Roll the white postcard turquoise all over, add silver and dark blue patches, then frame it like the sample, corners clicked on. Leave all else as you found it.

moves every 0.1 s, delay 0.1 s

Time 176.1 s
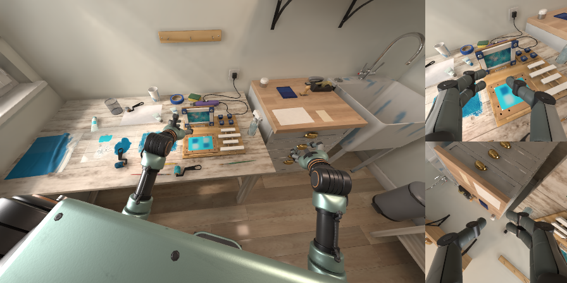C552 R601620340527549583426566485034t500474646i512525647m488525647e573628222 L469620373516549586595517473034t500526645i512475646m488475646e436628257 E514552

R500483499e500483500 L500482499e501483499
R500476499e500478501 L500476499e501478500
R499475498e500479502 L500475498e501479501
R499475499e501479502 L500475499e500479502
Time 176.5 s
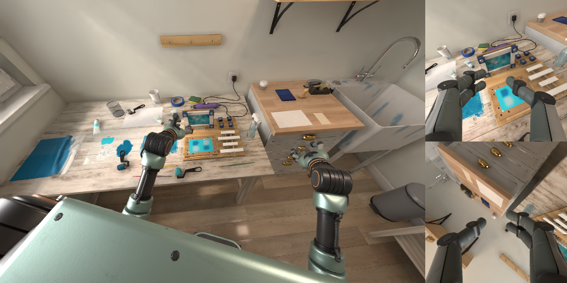C552 R601619340527549583426566485034t500474646i512525647m488525647e574628222 L469619373516549586595517473034t500526645i512475646m488475646e436628257 E514552

R500480500e500480500 L499480500e500480500
R500487500e499482498 L499487500e500482497
R500495499
hold
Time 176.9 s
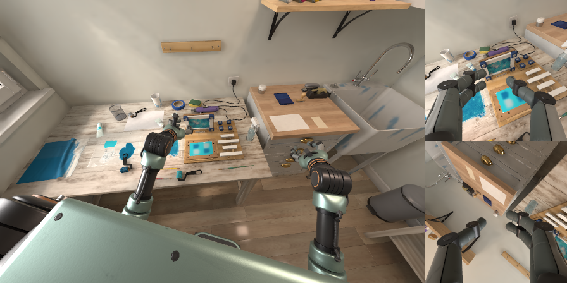C552 R601621340527549583426566485034t500474646i512525647m488525647e573628221 L469621373516549586595517473034t500526645i512475646m488475646e436628256 E514552

hold
hold
hold
B500499501
B500497506
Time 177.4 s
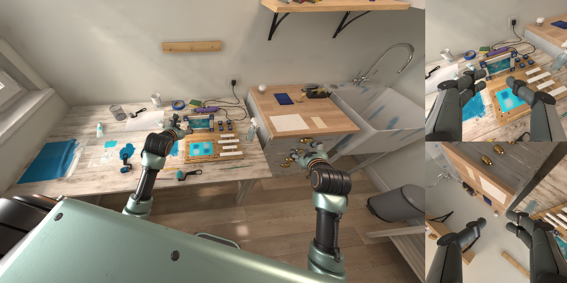C552 R601621340527549583426566485034t500474646i512525647m488525647e573628221 L469620373516549586595517473034t500526645i512475646m488475646e436628256 E514552

B501494513
B501491521
B501487529
B502484535
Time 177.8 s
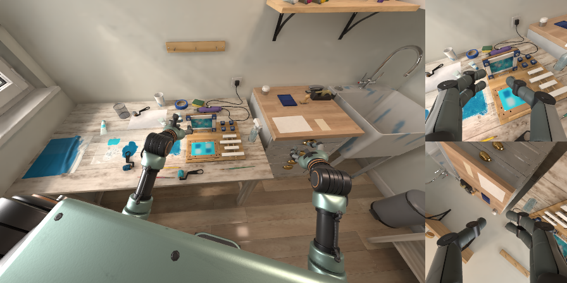C552 R601620340527549583426566485034t500474646i512525647m488525647e574628222 L469620373516549586595517473034t500526645i512475646m488475646e437628255 E514552

B503480543
B503478549
B503476555
B504473560
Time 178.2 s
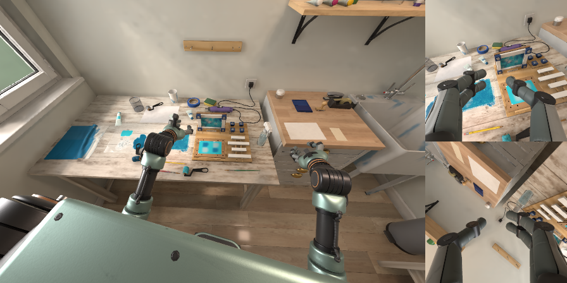C552 R601620340527549583426566485034t500474646i512525647m488525647e575628223 L469620373516549586595517472034t500526645i512475646m488475646e437628255 E514552

B505471564
B505468571
B505467573
B505466576
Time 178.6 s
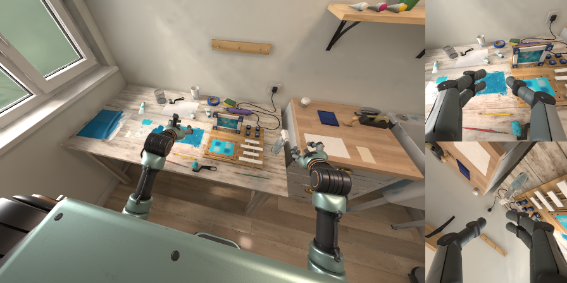C552 R601620340527549583426566485034t500474646i512525647m488525647e574628222 L469620374516549586595517472034t500526645i512475646m488475646e436628257 E514552

B506464580
B506464581
B507463583
B507463584
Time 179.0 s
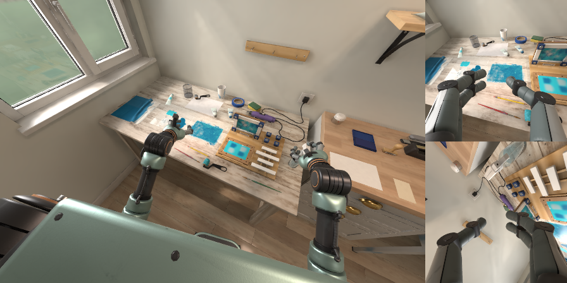C552 R601620340527549583426566485034t500474646i512525647m488525647e575628224 L469620374516549586595517472034t500526645i512475646m488475646e437628255 E514552

B506463582
B506463582
B506464582
B506466577
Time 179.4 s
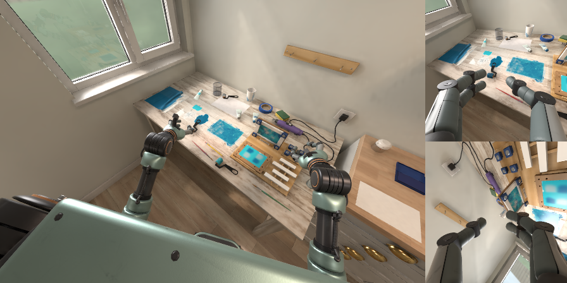C552 R601620340527549583426566485034t500474646i512525647m488525647e575628224 L469620374516549586595517472034t500526645i512475646m488475646e437628255 E514552

B506466577
B505468572
B505469570
B504471564
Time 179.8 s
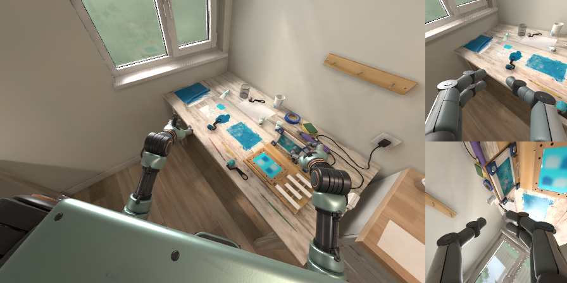C552 R601621340527549583426566485034t500474646i512525647m488525647e575628223 L469620374516549586595517472034t500526645i512475646m488475646e437628255 E514552

B504473559
B503477552
B503479547
B502482541
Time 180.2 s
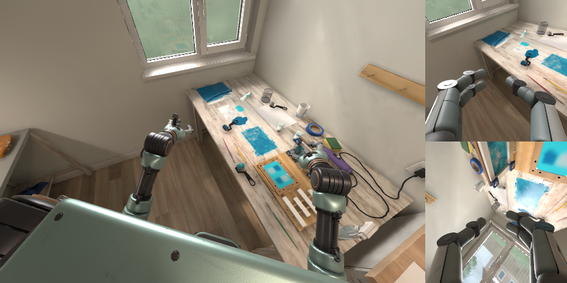C552 R601621340527549583426566485034t500474646i512525647m488525647e573628222 L469620374516549586595517472034t500526645i512475646m488475646e436628257 E514552

B502485533
B502488527
B501492518
B500495512
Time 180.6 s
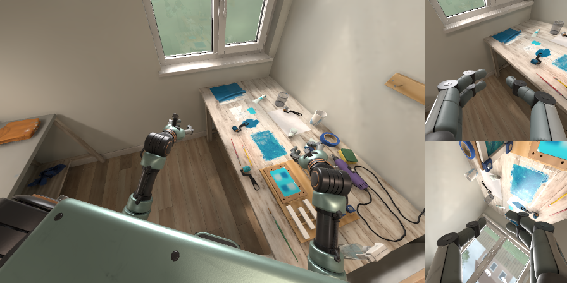C552 R601620340527549583426566485034t500474646i512525647m488525647e573628222 L469620373516549586595517472034t500526645i512475646m488475646e436628257 E514552

hold
hold
hold
hold
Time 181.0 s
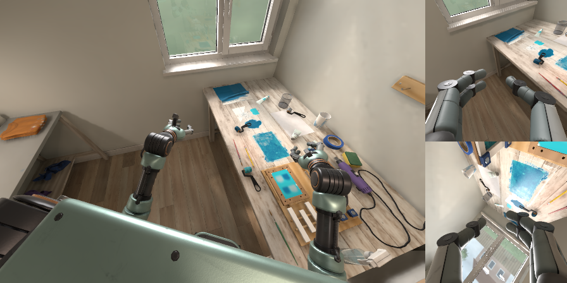C552 R601620340527549583426566485034t500474646i512525647m488525647e573628222 L469620373516549586595517473034t500526645i512475646m488475646e436628257 E514552

hold
R500500498t500501500i500499500m500499500
R500506491497501502500t500503499i500497499m500498499
R501514481492501505500t500507498i500495499m500495499
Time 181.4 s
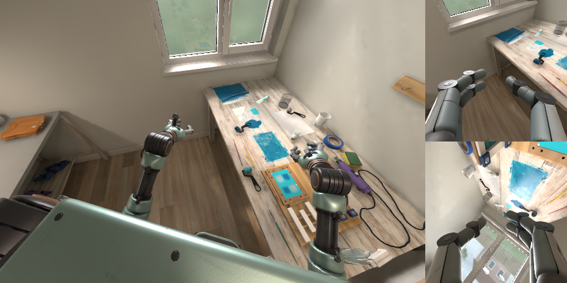C552 R601621340527549583426566485034t500474646i512525647m488525647e573628221 L469620373516549586595517473034t500526645i512475646m488475646e436628256 E514552

R501523471487502507500t500501500i500499500m500499500
R502530464484503509500
R503535458482504510500t500497501
R503537457481504510500
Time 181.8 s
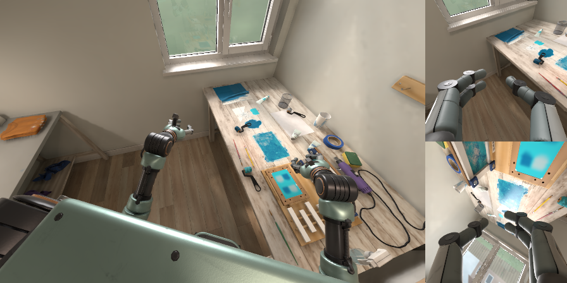C552 R601631328524565572420555477028t500477645i512522646m488523646e581626214 L469620373516549586595517473034t500526645i512475646m488475646e436628256 E514552

R502539456479504511500
R502538456479505511500
R502537457480505509500
R502538456479505509500
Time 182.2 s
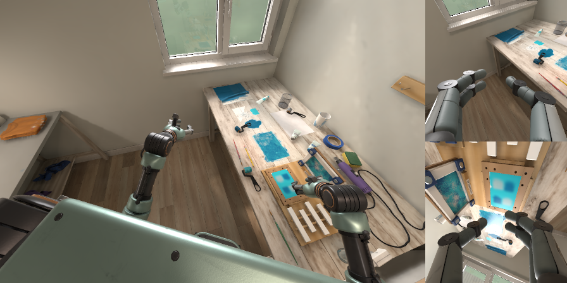C552 R602648309516586549411533470030t500476645i512523647m488523646e593620205 L469620373516549586595517472034t500526645i512475646m488475646e436628257 E514552

R502538457479505509500
R502537458480505508500
R502533462482505507500
R501527469485504505500
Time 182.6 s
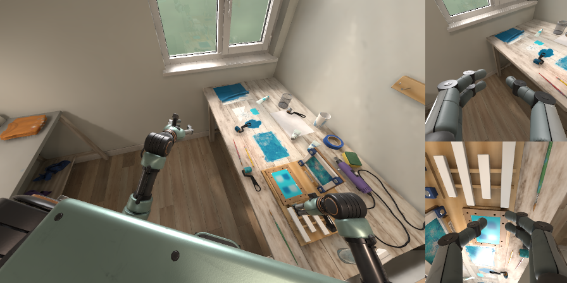C552 R603667288505599516405510471030t500476645i512523647m488523646e599616199 L469620374516549586595517473034t500526645i512475646m488475646e436628257 E514552

R501521477488503504500
R500513486493502503500
R500506492496501501500
hold
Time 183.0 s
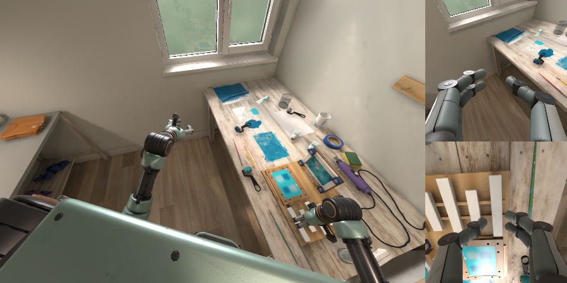C552 R603675279500600501404500474030t500476645i512523647m488523646e598616199 L469620374516549586595517473034t500526645i512475646m488475646e436628257 E514552

hold
hold
hold
R500510499
R500520499
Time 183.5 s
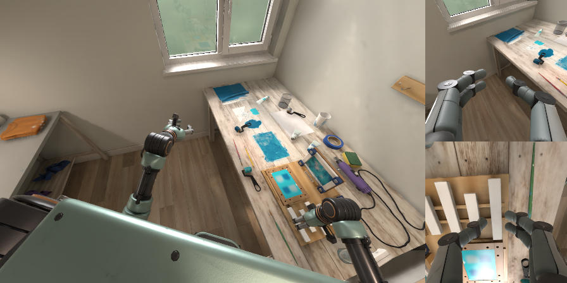C552 R603677278500600500403500474030t500476645i512523647m488523646e597617199 L469620374516549586595517473034t500526645i512475646m488475646e436628257 E514552

R499520499
R499515499
R500507499
hold
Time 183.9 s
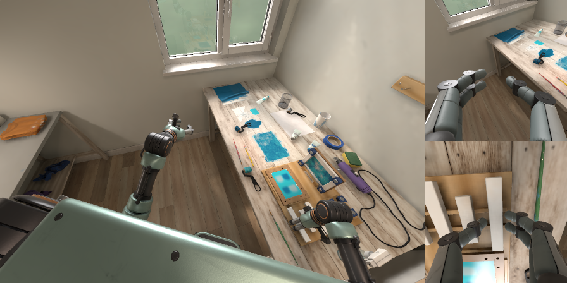C552 R603684278500600500403500474030t500476645i512523647m488523646e593619200 L469620374516549586595517473034t500526645i512475646m488475646e436628257 E514552

hold
Rt500504500i500496500m500496500
Rt500505500i500495500
Ri500495500m500495500
Rt500505500i500499500m500501500
R500500500t500503499i500496499m500497499
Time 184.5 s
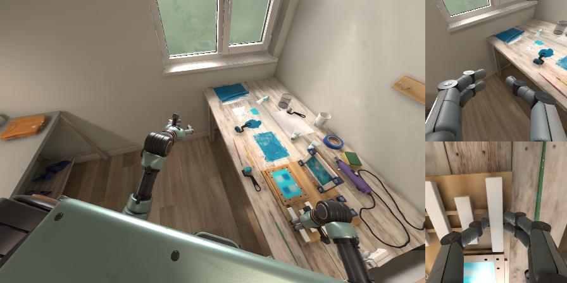C552 R603684278500600500403500474023t500480645i512521647m488521647e593619200 L469620374516549586595517473034t500526645i512475646m488475646e436628257 E514552

Rt500514494i500488495m500488496
Rt500523488i500478491m500479492
Rt500526486i500474489m500475490
R501498499t500525487i500474489m500474490
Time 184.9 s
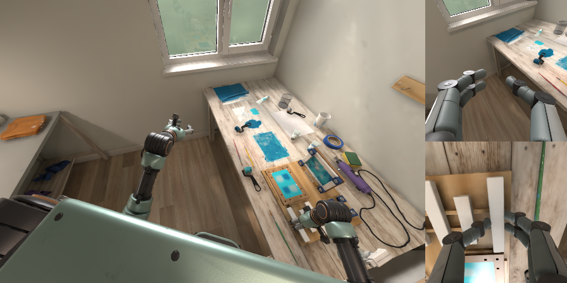C552 R603684278500600500403500474018t500485643i512520647m488520646e593619200 L469620374516549586595517473034t500526645i512475646m488475646e436628257 E514552

R501490500m500474489
R501481501i500474489m500475489
R499480504
R497483509
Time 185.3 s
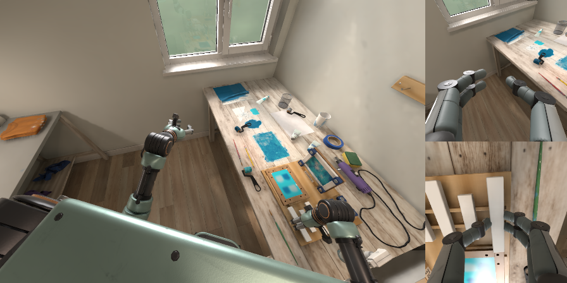C552 R603681279500600500403500474017t500484644i512519646m488519646e595618200 L469620374516549586595517473034t500526645i512475646m488475646e436628257 E514552

R494489519500501501500
R491496530
R488499542500500502500
R487499550499499502500
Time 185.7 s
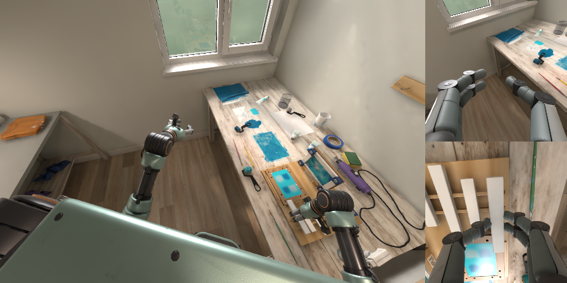C552 R601676287499600500403499475017t500484644i512519646m488519646e591622209 L469620374516549586595517473034t500526645i512475646m488475646e436628257 E514552

R485498553
R485498552500500501500
R487498547500500502500
R489498538
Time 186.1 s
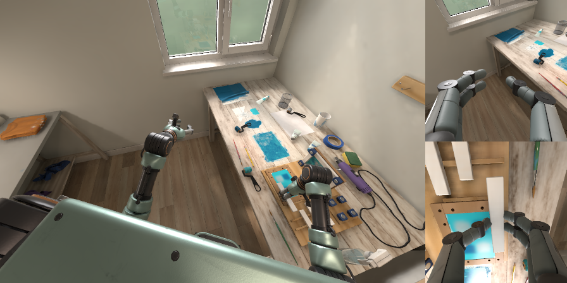C552 R595676310496600499404496474017t500484644i512519646m488519646e578627233 L469620373516549586595517473034t500526645i512475646m488475646e436628256 E514552

R492499528
R495499517
R498499508
hold
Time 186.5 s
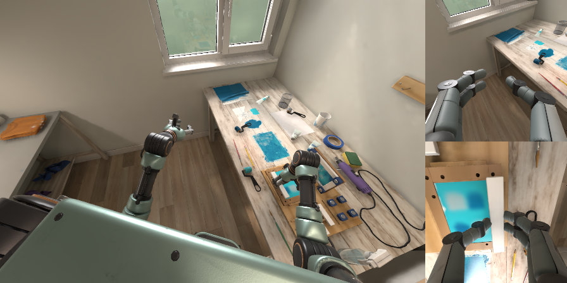C552 R592676323495600498404495474017t500484644i512519646m488519646e574624247 L469620373516549586595517473034t500526645i512475646m488475646e436628256 E514552

R500499499
hold
R500500499500500501500
R500504499500499501500
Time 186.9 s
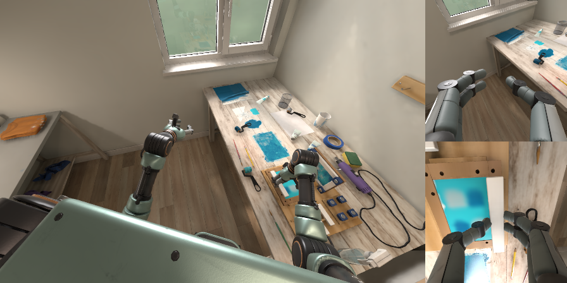C552 R592676324495600499404495474017t500484644i512519646m488519646e574624248 L469620373516549586595517473034t500526645i512475646m488475646e436628256 E514552

R500509499
R500511499
R500510499
R500506499
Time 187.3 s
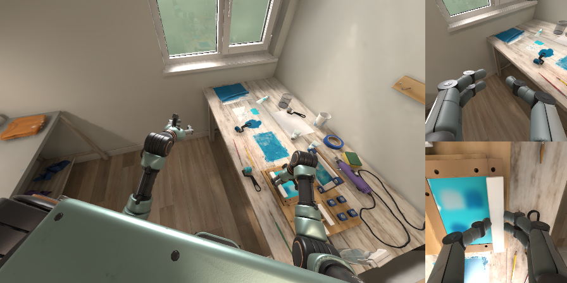C552 R592679324494600498404494473017t500484644i512519646m488519646e574624247 L469620373516549586595517473034t500526645i512475646m488475646e436628256 E514552

R501504499
R501504499
R500505499
R499505499
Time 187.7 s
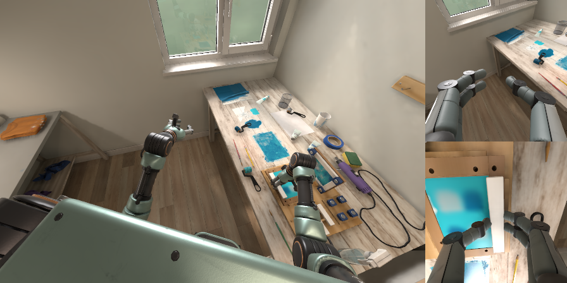C552 R592682324494600499404494473017t500484644i512519646m488519646e574624247 L469620373516549586595517473034t500526645i512475646m488475646e436628256 E514552

R499504499
Rt500526486m500476490
hold
hold
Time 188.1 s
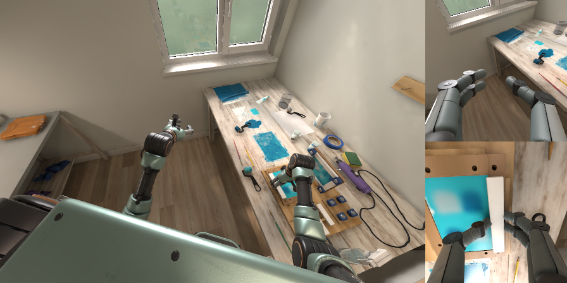C552 R592684324495600499404495473017t500485643i512519646m488519646e574624248 L469620373516549586595517473034t500526645i512475646m488475646e436628256 E514552

Ri500476490
Rt500518491i500482493m500483493
Rt500503499i500495498m500495498
Rt500492502i500503500m500503500
Rt500491502i500505500m500504500
Rt500490502m500504500
